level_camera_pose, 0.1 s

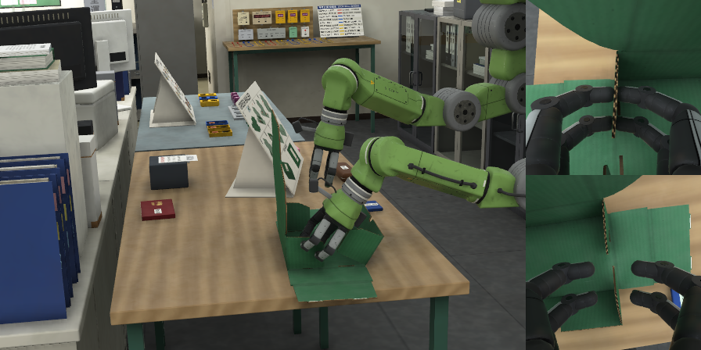R 115 488 1729, -23 97 0, 6 1 100, 36, tips 18 -26 131, 18 26 131, -18 26 131, -18 -26 131. L 73 564 1478, -62 79 0, 0 0 100, 0, tips 19 9 129, 18 -6 129, -18 -6 130, -18 8 130. Base. Camera 605, -1 26 97, 100 4 0
R529622682477597500506501600036t500500500i500500500m500500500r500500500 L518641620438579500500500600000t500500500i500500500m500500500r500500500 B500500500

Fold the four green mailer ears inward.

R529622683476597499496500600035 L518642619439579500500500600001t500488492i500520485m500522482r500476482
